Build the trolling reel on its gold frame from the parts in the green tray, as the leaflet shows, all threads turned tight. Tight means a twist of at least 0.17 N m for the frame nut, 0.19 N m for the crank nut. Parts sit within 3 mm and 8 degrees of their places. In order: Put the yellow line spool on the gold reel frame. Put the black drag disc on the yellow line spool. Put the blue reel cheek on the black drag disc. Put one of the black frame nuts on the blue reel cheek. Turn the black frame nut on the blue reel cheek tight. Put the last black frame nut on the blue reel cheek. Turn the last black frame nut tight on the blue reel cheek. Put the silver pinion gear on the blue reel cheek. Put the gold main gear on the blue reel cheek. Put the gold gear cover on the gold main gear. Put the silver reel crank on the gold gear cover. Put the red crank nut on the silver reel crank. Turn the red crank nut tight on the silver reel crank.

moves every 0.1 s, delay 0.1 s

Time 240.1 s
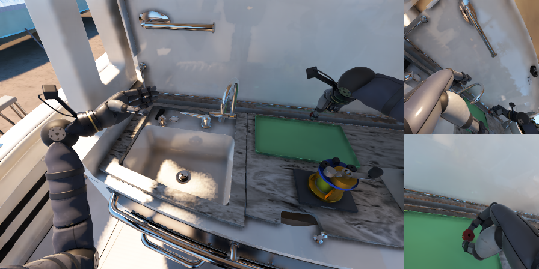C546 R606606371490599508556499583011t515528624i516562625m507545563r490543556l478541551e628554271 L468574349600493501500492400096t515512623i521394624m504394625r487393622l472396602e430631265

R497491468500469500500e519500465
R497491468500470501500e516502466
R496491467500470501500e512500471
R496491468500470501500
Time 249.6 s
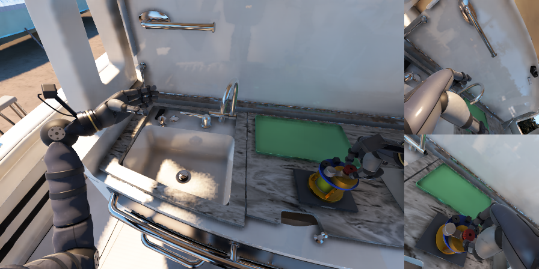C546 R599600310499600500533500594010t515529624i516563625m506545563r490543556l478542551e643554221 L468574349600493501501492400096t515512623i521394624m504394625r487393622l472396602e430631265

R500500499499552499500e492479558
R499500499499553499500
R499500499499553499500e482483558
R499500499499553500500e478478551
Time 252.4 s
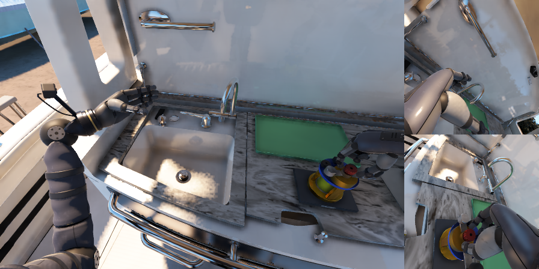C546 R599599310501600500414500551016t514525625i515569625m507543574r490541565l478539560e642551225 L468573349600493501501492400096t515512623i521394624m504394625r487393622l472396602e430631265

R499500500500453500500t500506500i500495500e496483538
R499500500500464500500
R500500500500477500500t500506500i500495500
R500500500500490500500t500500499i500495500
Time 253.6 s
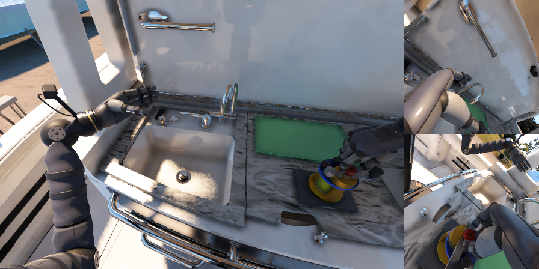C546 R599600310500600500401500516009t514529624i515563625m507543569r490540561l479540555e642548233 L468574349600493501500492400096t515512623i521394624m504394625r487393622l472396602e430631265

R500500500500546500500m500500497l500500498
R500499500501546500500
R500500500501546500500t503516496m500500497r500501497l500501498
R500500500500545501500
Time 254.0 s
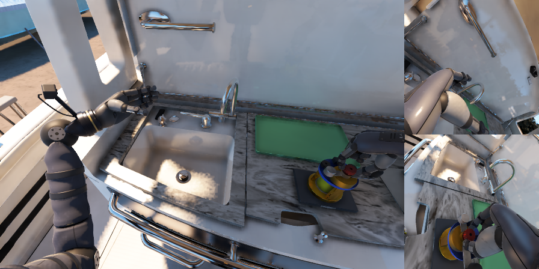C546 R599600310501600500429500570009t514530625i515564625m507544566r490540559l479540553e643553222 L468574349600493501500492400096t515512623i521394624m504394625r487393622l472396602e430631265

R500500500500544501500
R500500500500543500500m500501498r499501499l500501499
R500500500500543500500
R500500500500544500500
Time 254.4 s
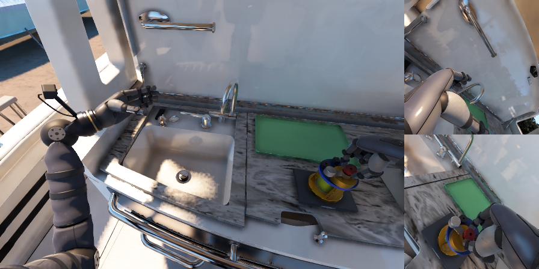C546 R599600310500600500496500600009t514530625i515564625m507544563r490542556l478541551e642555217 L468574349600493501501492400096t515512623i521394624m504394625r487393622l472396602e430631265

R501500500500545500500t503515496r500502499e501485528 Le500501500
R501500500500547500500
R501499500499549500500
R500500500499550500500
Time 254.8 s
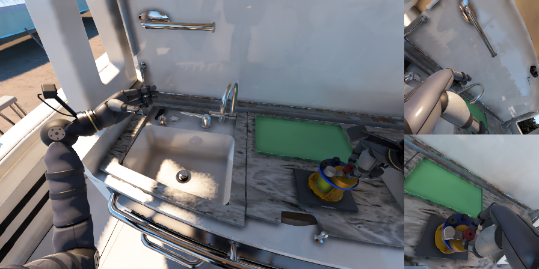C546 R599600310499600501562500578009t515530625i515564625m507545563r490543556l478541551e642547232 L468573349600493501501492400096t515512623i521394624m504394625r487393622l472396602e430631265

R500500500499550499500e484473558
R501500500499550499500
R501499499499551499500e481484546
R501500499499548500500e479483538
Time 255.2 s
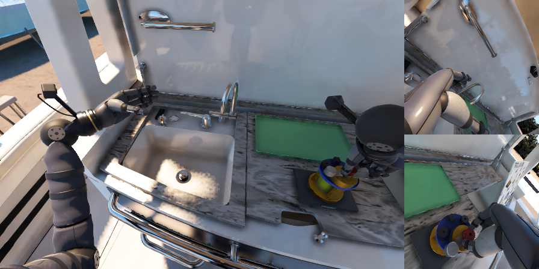C546 R599600310500600501599500514009t515530625i515564625m507545563r490543556l478541551e635538255 L468573349600493501501492400096t515512623i521394624m504394625r487393622l472396602e431631265

R501500499499541500500e482483527
R501499499499531500500t501509498i501492498
R501499499499519500500t500501500i500499500e493495510
R501500499500505500500t500499500i500502500e495491503
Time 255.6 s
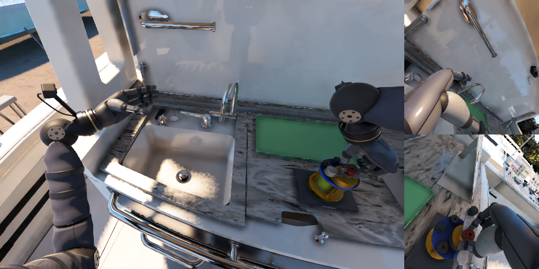C546 R599599310500600501594500467011t515529625i515564625m507545563r490543556l478541551e629533263 L468573349600493501501492400096t515512623i521394624m504394625r487393622l472396602e430631265

R500500499500491500500t500498500i500503500e499490496
R500500499500476500500t501497500i500504500
R501500500500460500500i500504500
R501500500500451500500t500496499i500501500m500500501r500499501l500500501
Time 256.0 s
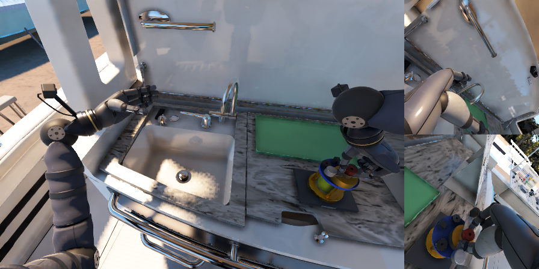C546 R599600310500600501600500501016t516525625i515568625m507545563r490543556l478541551e632532257 L468573349600493501500492400096t515512623i521394624m504394625r487393622l472396602e431631265

R500500499500448500500t500498499m500499506r500498504l500499503
R500500500500447500500i500500501m500498507r500499503l501497504
R500499500501448500500t500501500i500501500m499499507r500498506l501498505
R499500500501449500500m499500503r500499504l500499503
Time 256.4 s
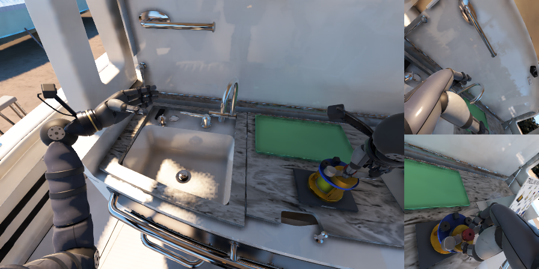C546 R599600310500600500569500572017t515524624i515569626m507543570r490541560l479539555e641542236 L468573349600493501500492400096t515512623i521394624m504394625r487393622l472396602e430631265

R500500500501450500500m500500502r500500504l500500502
R500499501501452500500m500500502r500500502l500500502
R500499501501455500500m500500502r500500502
R500500500500457501500m500500502r500500502l501500502
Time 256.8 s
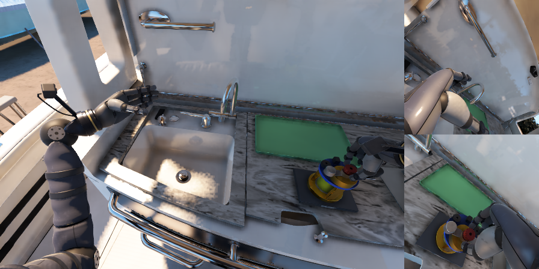C546 R599599310501600500511500599017t516525625i515569625m506543572r490541564l478539558e642553221 L468573349600493501500492400096t515512623i521394624m504394625r487393622l472396602e430631266

R500500501500458501500m500501502r500500502
R500500501500458501500
R500499501500458501500r500499501l500500501
R500499500501457501500
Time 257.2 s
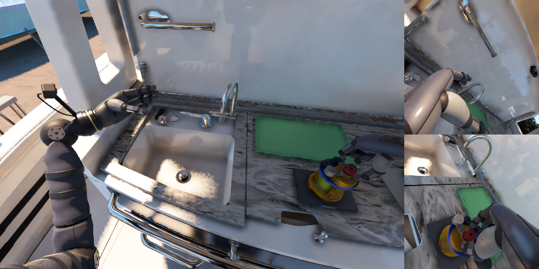C546 R599599310501600500449500586017t516525625i515570625m506543574r490541566l479539559e642556216 L468573349600493501501492400096t515512623i521394624m504394625r487393622l472396602e430631265

R500500500501455500500
R500500500500451500500
R499500500500450500500t500504500i500497500e496479541
R499500501500459500500t500505500i500496500
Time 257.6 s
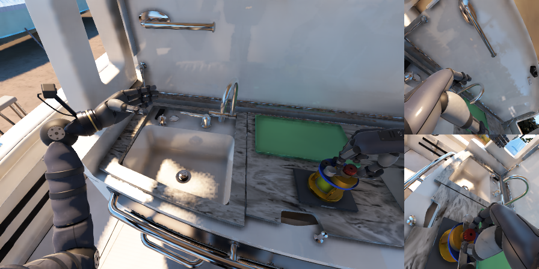C546 R599600310500600501403500522016t516525625i515569625m506543574r490540566l479539560e642548232 L468573349600493501501492400096t515512623i521394624m504394625r487393622l472396602e430631265

R500499501500471500500t500505500i500496500
R500500499500484500500t499500500i500495500
Ri500495500
Ri500497500
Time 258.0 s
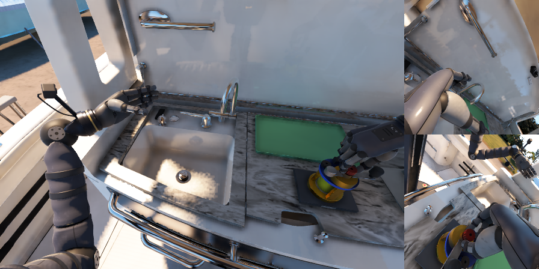C546 R599599310500600501400500495012t515527625i515565626m506543574r490540566l479539560e641545239 L468573349600493501501492400096t515512623i521394624m504394625r487393622l472396602e430631265

Rt500508498i500496498r500500499l500500499
R500500500500501500500t501513497i501492497m500500497r500500497l501500497
R500500500500509500500t501511498i501494498
R500499500500519500500i501493499m500500497r500500497l501501497
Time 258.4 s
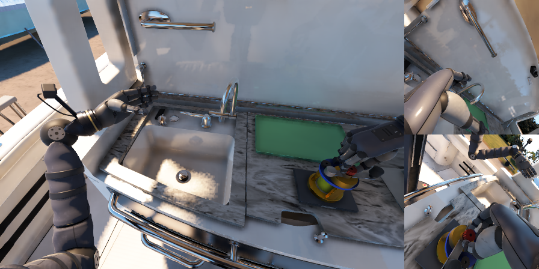C546 R599600310500600501400500500010t515529624i515564625m507544572r490540564l479539557e641546237 L468573349600493501501492400096t515512623i521394624m504394625r487393622l472396602e430631265

R500499500500532500500m500500497r500500497l501500497
R500500500500544500500i501492498m500500497r500500497l500500498
R500500500500547500500m500500497r500500497l500500498
R500500500500546500500t501510497i501490497m500500497r500500497l500500498
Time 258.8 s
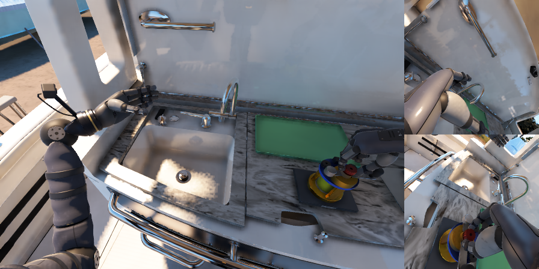C546 R599599310500600500417500556010t515529625i515564626m507544568r490540561l479539555e643552224 L468573349600493501500492400096t515512623i521394624m504394625r487393622l472396602e430631265

R500500500500545500500t501511497m500500497l500501498
R500500500501543501500t502512496i502488496m500500497r500501498l500501498
R501500500501542501500t502514496i502487496m500500497
R501500500500542500500i502486496r500501498l500501499
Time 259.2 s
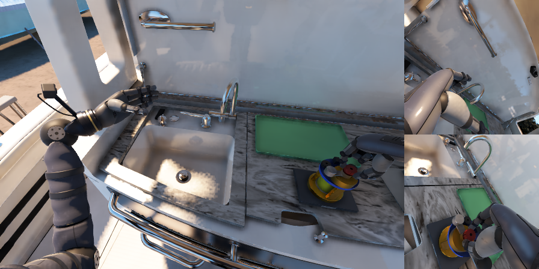C546 R599600310500600501470499595009t515530624i515564625m507544565r491540558l479540552e642556215 L468573349600493501500492400096t515512623i521394624m504394625r487393622l472396602e430631265

R500500500500542500500m500501498r499501499l500501499
R500500500500544500500r499501499
R501500500500545500500e500480533 Le500500500
R501500500500547500500
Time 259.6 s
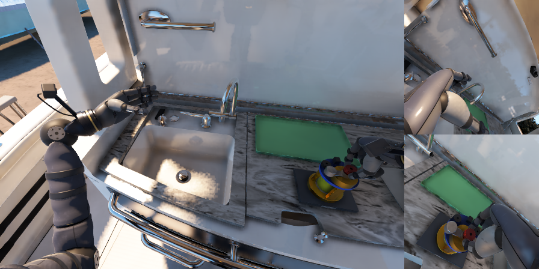C546 R599600310500600501535499594010t516530624i515564625m507545563r490541557l478541551e643551224 L468573349600493501501492400096t515512623i521394624m504394625r487393622l472396602e430631265

R501499500499549500500r500502499l500501500
R500500500499550500500
R500500499500551500500e483474555
R501500499500551500500
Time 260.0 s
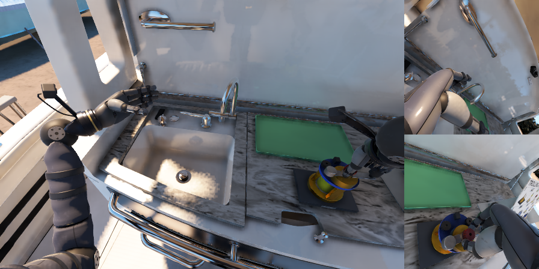C546 R599600310500600501590500544010t516530624i515564625m507545563r490543556l478542551e638539247 L468573349600493501501492400096t515512623i521394624m504394625r487393622l472396602e430631265

R501499499499550500500
R500500499499545500500e482489534
R500500499500539500500t500513496i502488496e484485524
R500499499500528500500t500506499i501495499
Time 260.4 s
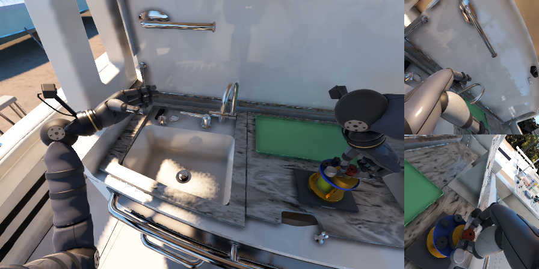C546 R599600310500600501597500477010t517529624i515564625m507545563r490543556l478542551e630534262 L468574348600493501501492400096t515512623i521394624m504394625r487393622l472396602e430631265

R500499499500515500500t500499500i500501500
R501499499500500500500t500498500i500502500
R501500499500486500500t500497500i499503500
R500500499500471500500t500497500i500504500e509500484
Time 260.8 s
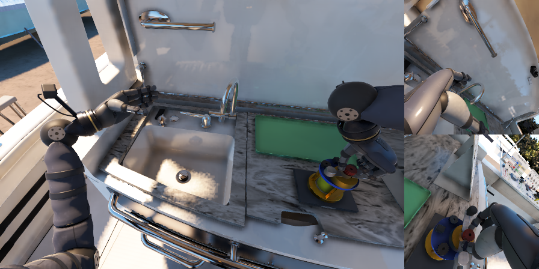C546 R599600310500600500595500470014t517527625i515565625m507545563r490543556l478542551e629534263 L468574349600493501501492400096t515512623i521394624m504394625r487393622l472396602e430631265

R500500500500457500500i500503500
R500500500500450500500m500499503r500499502l500499501e520508462
R500500500500448500500t499500500m500499507r500500504l501498505
R500500500501447500500m500498507r500499504l500499503
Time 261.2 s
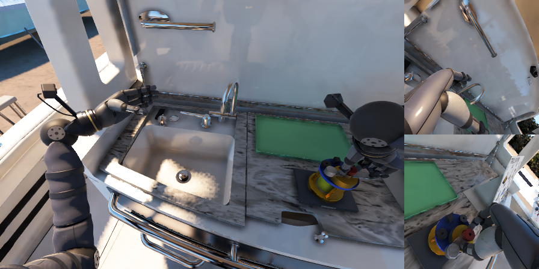C546 R599600310500600500590500544017t516524625i515569625m507544566r490542558l478541553e637537247 L468573349600493501500492400096t515512623i521394624m504394625r487393622l472396602e430631265

R500500500501447500500m499500506r500497504l501498505
R500500500500449500500m499500505r500497504l501499504
R500500500501451500500m500501503r500499505
R500499501501453501500m500500502
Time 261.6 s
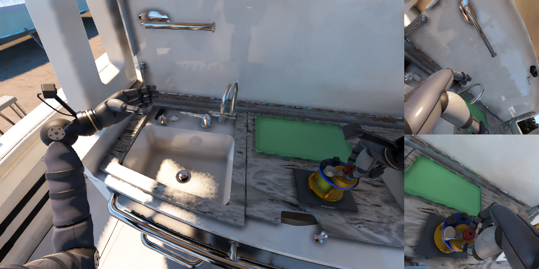C546 R599600310501600500532500595017t516525625i515569625m506543573r490540564l479539558e642551224 L468573349600493501500492400096t515512623i521394624m504394625r487393622l472396602e430631265

R500499501501455501500m500500501r500500502l500500501
R500500501501457501500m500500501r500500501
R500500500500458501500
R500500500500458501500
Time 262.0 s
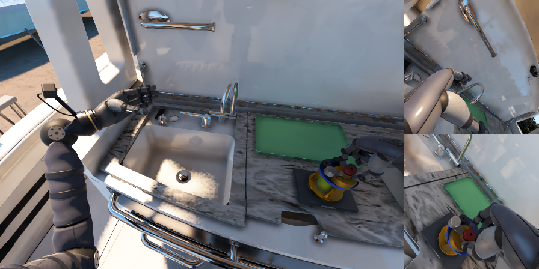C546 R599600310500600500467500594017t516525625i515569625m506543574r490540566l479539559e642556216 L468573349600493501501492400096t515512623i521394624m504394625r487393622l472396602e430631265

R500499501500457500500
R500500501500455500500
R500500500500453500500
R500500500500451500500
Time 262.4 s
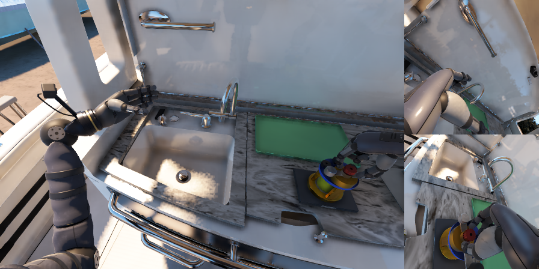C546 R599600310501600500414501552017t516525625i515569625m506543574r490540566l479539559e642552224 L468573349600493501501492400096t515512623i521394624m504394625r487393622l472396602e430631265

R499500500500453501500t500506500i500495500
R499500501500463501500e495486532
R500499500500476500500t500506500i500495500
R500499499500489499500t499500500i500495500
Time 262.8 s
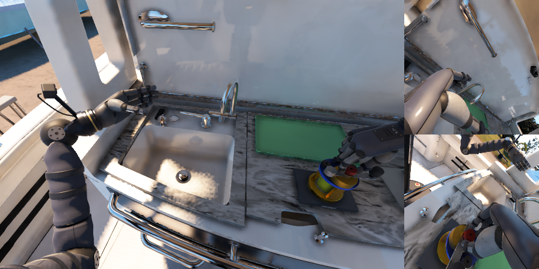C546 R599599310500600500400500498012t516528625i515565626m506543574r490540566l479539559e641546238 L468573349600493501501492400096t515512623i521394624m504394625r487393622l472396602e430631265

Rt499504499i500497499
R500500500500500500500t500510497i501493498m500500499r500500499l500500499
Rt501516495i502488496m500500497r500500497l501500497
Rt501517495i502486496
